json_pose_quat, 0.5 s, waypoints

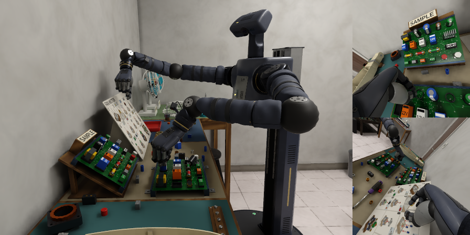R 646 -101 263, 0 0 -100, 18 98 0, 8, tips 15 31 124, 15 63 126, 7 44 74, -10 40 66, -21 39 59. L 532 302 76, 5 -15 -99, -94 -35 1, 0, tips 15 -39 125, 17 -51 126, 6 -44 75, -10 -40 66, -21 -39 59. Base. Camera 594 1065 401, -15 -97 -21, -99 16 -3
{"right": {"position": [0.646, -0.101, 0.263], "rotation": [0.002, -0.088, -0.996, 0.000], "gripper": 0.008, "thumb": [0.015, 0.031, 0.124], "index": [0.015, 0.063, 0.126], "middle": [0.007, 0.044, 0.074], "ring": [-0.010, 0.040, 0.066], "little": [-0.021, 0.039, 0.059]}, "left": {"position": [0.532, 0.302, 0.076], "rotation": [0.047, 0.820, -0.567, 0.063], "gripper": 0.000, "thumb": [0.015, -0.039, 0.125], "index": [0.017, -0.051, 0.126], "middle": [0.006, -0.044, 0.075], "ring": [-0.010, -0.040, 0.066], "little": [-0.021, -0.039, 0.059]}, "base": [0.000, 0.000, 0.000]}

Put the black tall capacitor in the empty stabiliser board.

{"right": {"position": [0.646, -0.101, 0.262], "ring": [-0.010, 0.041, 0.066], "little": [-0.021, 0.039, 0.060]}, "left": {"position": [0.510, 0.292, 0.091], "rotation": [0.064, 0.746, -0.656, 0.097], "thumb": [0.015, -0.033, 0.124], "index": [0.016, -0.059, 0.126], "middle": [0.006, -0.044, 0.073], "ring": [-0.010, -0.040, 0.064]}, "base": [0.000, 0.000, -0.001]}
